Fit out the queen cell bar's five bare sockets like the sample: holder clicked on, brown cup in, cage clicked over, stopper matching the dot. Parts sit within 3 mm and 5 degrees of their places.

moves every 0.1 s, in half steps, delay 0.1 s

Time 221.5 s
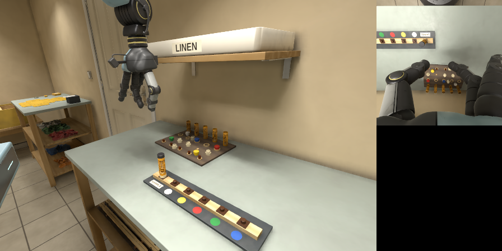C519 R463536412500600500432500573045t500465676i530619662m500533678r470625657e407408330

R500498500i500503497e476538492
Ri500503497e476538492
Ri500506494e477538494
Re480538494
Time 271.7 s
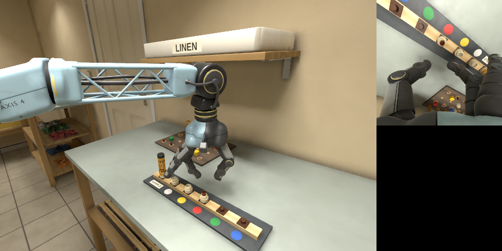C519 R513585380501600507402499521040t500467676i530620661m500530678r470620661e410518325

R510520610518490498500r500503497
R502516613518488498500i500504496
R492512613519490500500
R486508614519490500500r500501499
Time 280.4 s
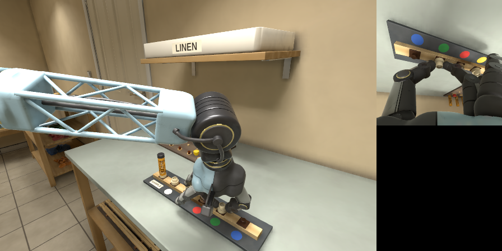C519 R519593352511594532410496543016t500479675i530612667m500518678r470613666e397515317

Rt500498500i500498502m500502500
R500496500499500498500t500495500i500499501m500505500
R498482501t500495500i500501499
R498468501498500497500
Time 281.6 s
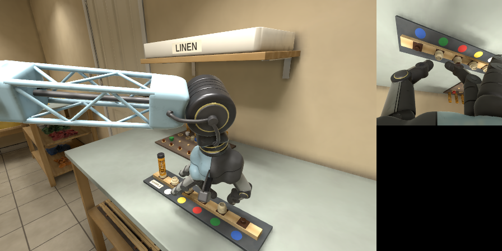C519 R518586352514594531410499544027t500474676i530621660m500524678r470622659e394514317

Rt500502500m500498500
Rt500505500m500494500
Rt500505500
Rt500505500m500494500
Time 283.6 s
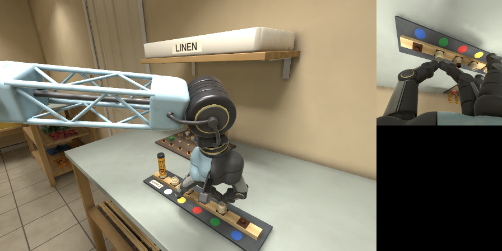C519 R519588352514594531410499544000t500487675i530610668m500507678r470612668e394514317

R501518502i500500501r500502498
R499522503i500501500r500497502
R501526504t500502499m500497499r500497502
R502532503500500500500t500502499i500501499r500497502
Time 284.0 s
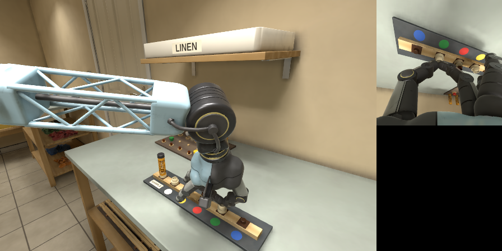C519 R518590352515594531410500544000t500486675i530610669m500505676r470612667e394514317

R505534504t500508497m500491497r500499500
R504534502t500522489i500500499m500472484r500499501
Rt500533480i500496502m500457469r500495503
Rt500535479i500492505m500455467r500492505
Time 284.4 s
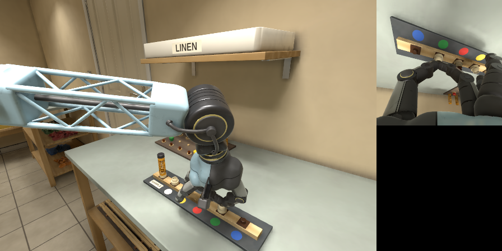C519 R518590353515594531410500544000t500488674i530609668m500504674r470610668e394514317

R506532501i500492505
Ri500492505r500492504
Rt500497502i500521485m500506504r500520485
R506530501t500500502m500502504
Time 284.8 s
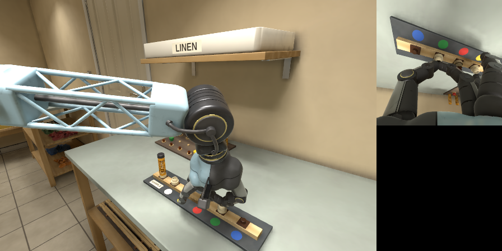C519 R518590352515594531410500544000t500488674i530606671m500504674r470605671e394514317

R504520499i500519486
R502510499t500503501m500503504
R502500499t500505500m500502503
R501490497t500511495i500499500m500490496r500499501
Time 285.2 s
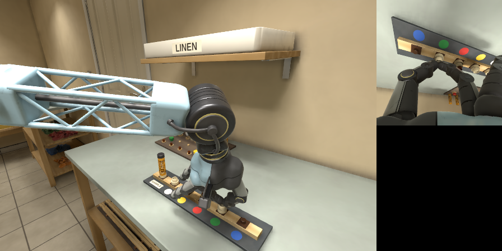C519 R519590352515594531410500544000t500486677i530624657m500506676r470624657e394515317

R499484498t500525487i500496503m500470482r500496503
R497482499t500535478i500493506m500454465r500493505
Rt500535478i500492506m500453464r500492506
Ri500492506r500492506
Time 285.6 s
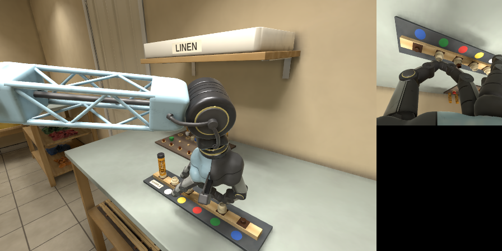C519 R518587352514594531410500544000t500490675i530618663m500506676r470618662e394514317

Ri500492506r500493505
Ri500492505r500492505
Ri500492505r500493505
R501492504t500528482i500496502m500459470r500497502
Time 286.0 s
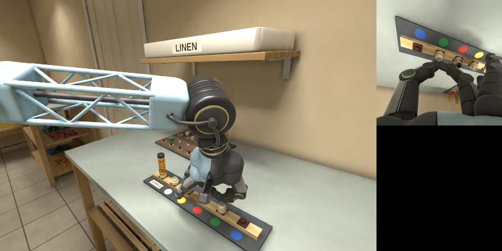C519 R518587352514594531410500544000t500490675i530608669m500506676r470609668e394514317

R502480513t500509492i500507496m500483488r500506497
R502478537t500485499i500514490m500514500r500511493
R503486567t500476501i500515488m500527503r500512492
R501500597i500511491m500526504r500511492
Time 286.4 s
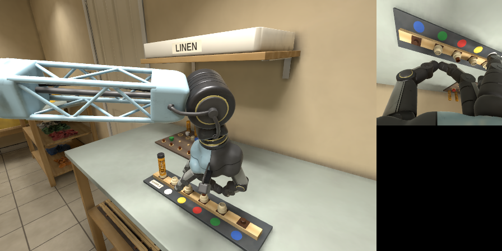C519 R519583361514594531410500544023t500475675i530620660m500521677r470619661e395515318

R500508613t500486502
R496516618m500505500
R488520617t500499500
R476522613r500502498
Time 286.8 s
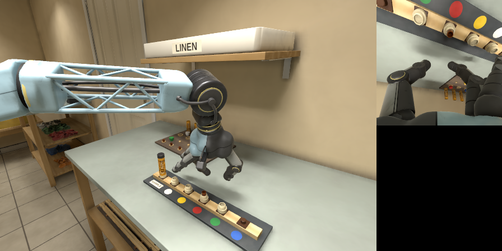C519 R518586382514594530410500544041t500467676i530625657m500531678r470623659e400516322

R462522611
R448518603m500499500
R434514596
R430512594502500499500
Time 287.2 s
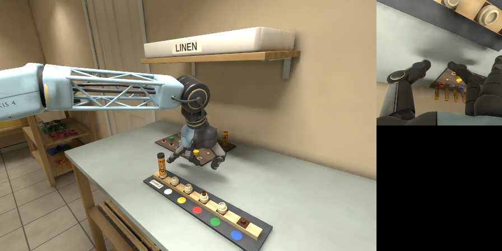C519 R509590403515594530410500544040t500467676i530625657m500530678r470623659e398515325

R432508597t500501500m500499500r500503497
R442508598497496502500
R454504594492486505500
R467504588486478507500
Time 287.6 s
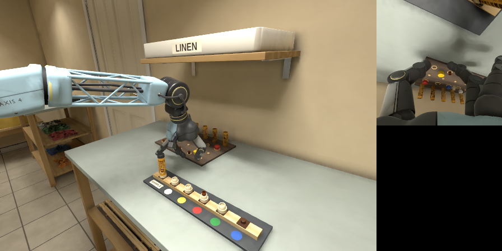C519 R496591422513595528409500541039t500468676i530625657m500530678r470622659e399516329

R473502582481474508500
R476502580477470508500
R478502579476470506500e564534575
R479504578477470505500
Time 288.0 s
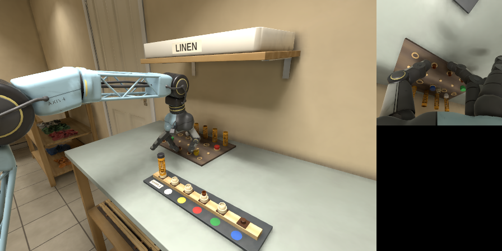C519 R491592438504599515402500522038t500468676i530625657m500530678r470622659e412521342

R479502574478474503500
R486504562481478503500
R488504551487484502500
R491504537491488501500
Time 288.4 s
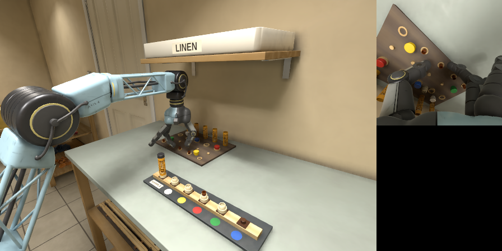C519 R488592451500600502400500506038t500468676i530625657m500530678r470622659e421529356

R494502520
R498502511
R499500503
hold
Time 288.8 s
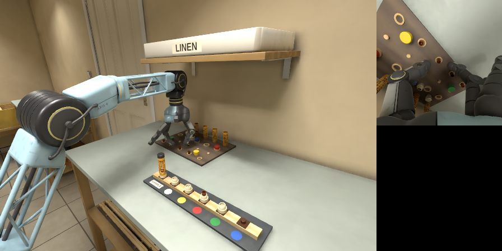C519 R487593454500600500400500503038t500468676i530625657m500530678r470622659e422531359

hold
hold
R501510497t500501500m500499500r500502498
R502518496t500504500m500495500
R502522496
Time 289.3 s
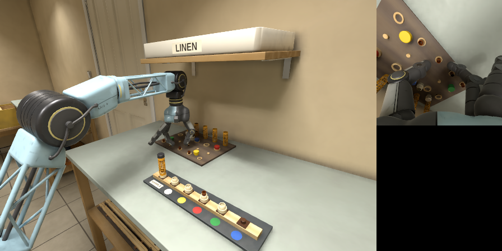C519 R487594454500600500400500503037t500468676i530625657m500529678r470622660e422530358

R502516499t500504500m500495500r500503497
R500512500t500504500m500495500
Rt500504500m500495500
R500502500t500504500m500495500
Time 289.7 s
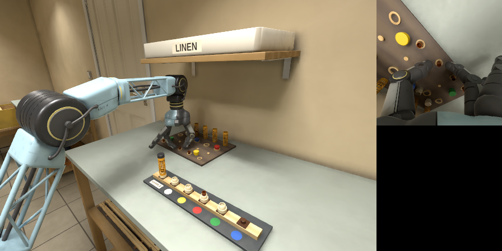C519 R487597454500600500400500503026t500473675i530625657m500523678r470621660e422530358

Rt500504500m500495500
Rt500504500m500495500
Rt500504500m500495500
Rt500504500m500495500
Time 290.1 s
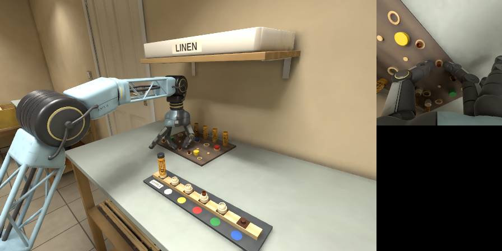C519 R487597454500600500400500503016t500478675i530625657m500517678r470621660e422530358

Rt500504500m500495500
Rt500504500m500495500
Rt500501501m500499500
Rt500501499i500498501m500495498r500503497
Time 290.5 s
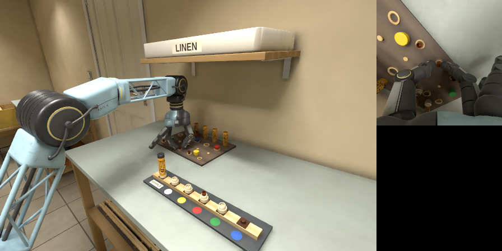C519 R487597454500600500400500503009t500481676i530625657m500513679r470621660e422530358

R499494498t500504498i500494505m500491496r500499501
R498480497t500505498i500493506r500495504
R491474482500506500500t500506498i500492506m500491497r500492506
R483482459500514500500i500492506m500492497r500492506
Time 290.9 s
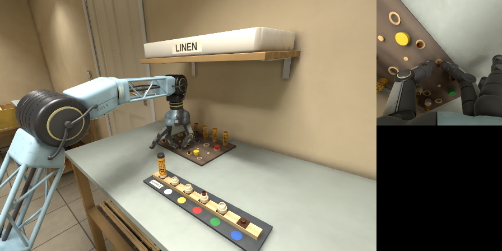C519 R487595453500600500400500504008t500481675i530619662m500512678r470617663e422530357

R493494431500520500500i500492506r500492506
R517500413500526500500i500492505r500492505
R542504403500530500500i500492505r500495503
R559504404500532500500i500492505
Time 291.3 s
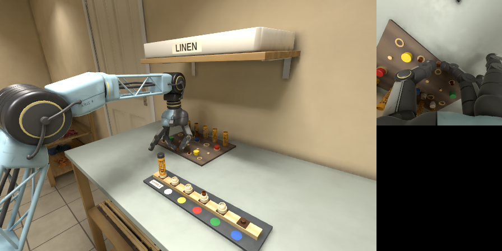C519 R488594439501600500402501519007t500481675i530609669m500512678r470607671e415524347

R566502407500526500500i500492505r500496502
R570500409498516501500i500492505r500495503
R569496407
R567494406i500496502r500496502
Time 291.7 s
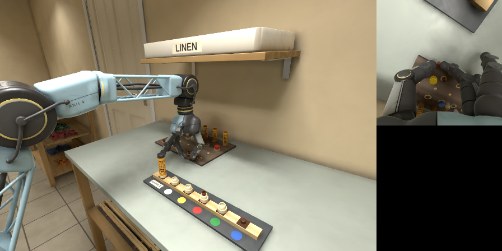C519 R502594418500600500406500534007t500481675i530599675m500512678r470602673e416523341

R562492405
R556486403
R550484401i500499500r500498501
R544480395
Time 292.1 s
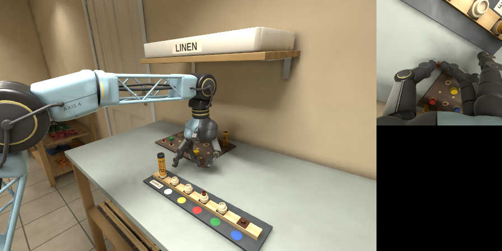C519 R513592401500600500406500534007t500481675i530597676m500512678r470599675e417522335

R534476394
R525472393499502498500i500498500r500498500
R517470391
R510472391
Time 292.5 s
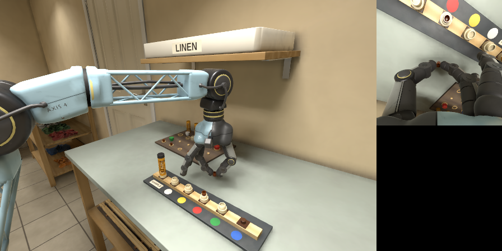C519 R519587380500600500406500534007t500481675i530595676m500512678r470597676e414520329

R503476395r500498501
R498484401
R494496418
R493512442
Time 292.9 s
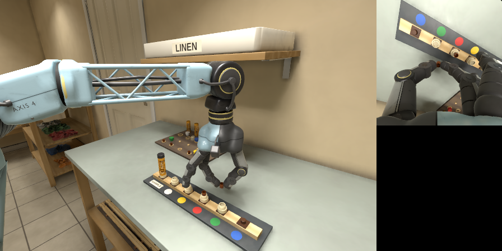C519 R520583359501600500406501535007t500481675i530594676m500512678r470595676e409518323

R497520466
R499518484
R501510497
hold
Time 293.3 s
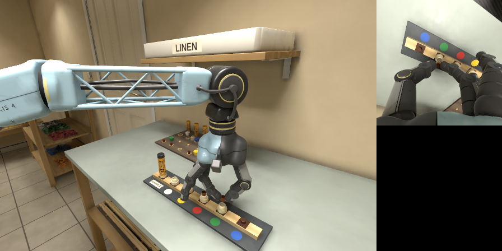C519 R519586353501600500406501534007t500481675i530594676m500512678r470594676e407517322

R498502501
hold
hold
hold
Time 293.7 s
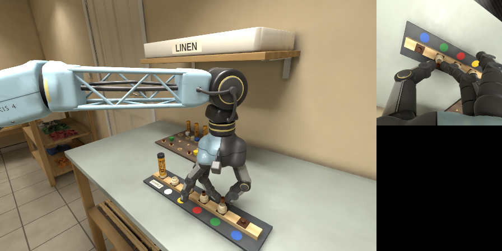C519 R519587353501600500406501535007t500481675i530594676m500512678r470594676e407517322

R500504500
R499508498
R499508498
hold
hold
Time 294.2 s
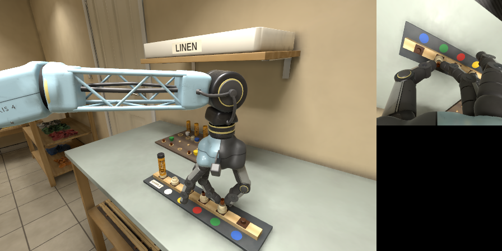C519 R519588352500600500406501535007t500481675i530594676m500512678r470594676e407517322

R500500500
R498502501
R498506501
R500510500
R500510500
R500506500
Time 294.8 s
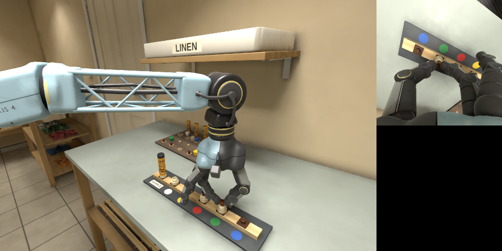C519 R519589353501600500406501535007t500481675i530594676m500512678r470594676e407517322

hold
hold
R500500500500496500500t500503499m500496499
R500500500500492500500t500499500m500499500
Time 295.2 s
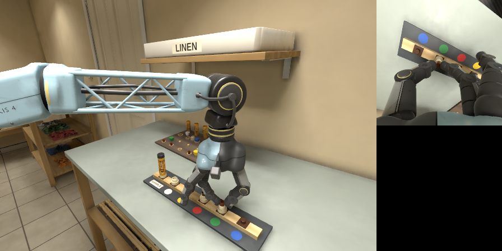C519 R519590353501600500406501533008t500481675i530594676m500512678r470594676e407517322

Rm500501500
Rt500499500
Rt500499500m500501500
R500498500t500498500i500502499m500502500r500502499
